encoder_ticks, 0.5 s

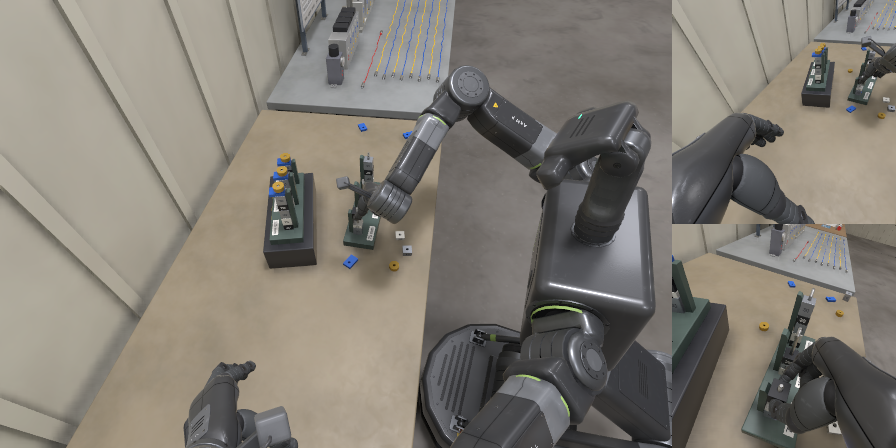R joints 128 7 -111 97 -93 102 -8, 523 -48 107, 41 7 -91, 15 -99 0, 8, tips 15 32 124, 15 66 125, 7 45 63, -10 42 56, -22 41 51. L joints 133 63 -75 45 115 -116 -17, 436 484 335, -22 -37 -90, -87 50 0, 96, tips 15 12 123, 21 -106 124, 4 -106 125, -13 -107 122, -28 -104 102. Torso joints 190. Base. Camera 257 557 871, 31 -56 -77, -91 -40 -8
3501,2128,786,3152,985,3209,1954,8,15,32,124,15,66,125,7,45,63,-10,42,56,-22,41,51,3556,2760,1193,2564,3359,733,1856,96,15,12,123,21,-106,124,4,-106,125,-13,-107,122,-28,-104,102,190,0,0,2048

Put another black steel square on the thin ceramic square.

3470,2122,766,3162,962,3191,1984,0,16,46,120,17,52,121,7,45,63,-10,42,56,-21,41,52,3556,2760,1193,2564,3359,733,1856,96,15,12,123,21,-106,124,4,-106,125,-13,-107,122,-28,-104,102,191,0,0,2048
